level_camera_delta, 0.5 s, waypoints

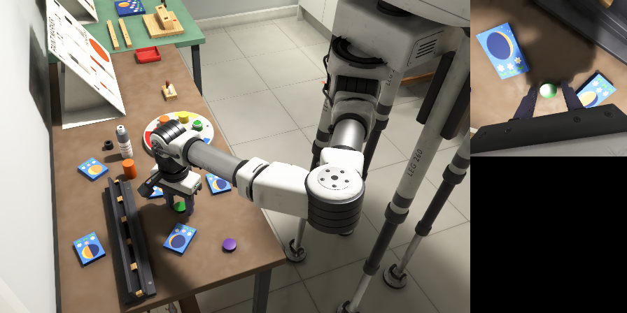R -133 762 606, 0 100 0, -89 0 46, 48. Base. Camera 1534, 0 70 72, 100 -1 0

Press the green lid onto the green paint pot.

R500500499500500500472 B500500500
